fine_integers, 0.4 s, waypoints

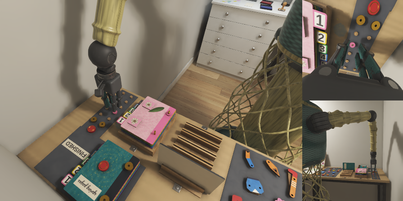R 774 -256 872, 0 0 -100, 56 -83 0, 28. Base. Camera 834 220 1375, -31 -62 -72, -91 42 3
77436,-25616,87231,30001,9277,-2,2761,0,0,0

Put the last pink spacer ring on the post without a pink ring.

77369,-25711,82806,30012,9285,-38,2745,27,0,1
